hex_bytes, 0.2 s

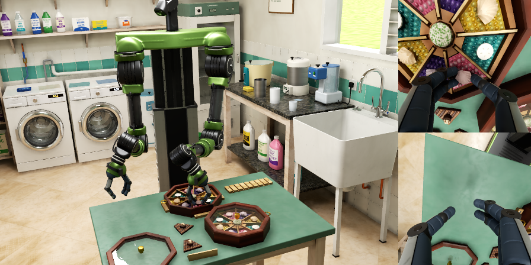R -389 825 1590, 0 100 1, 76 0 65, 34, tips 0 -26 145, 12 25 146, -12 25 146. L -37 881 1595, 0 100 0, 98 0 -19, 21, tips 0 19 145, 12 -20 146, -12 -18 146. Base. Camera 1747, -1 33 94, 100 4 0

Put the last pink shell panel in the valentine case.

800800800800800800BB68008008008008008008008008007FE7FE83F800800800F2F800800800800800800800800800800800800
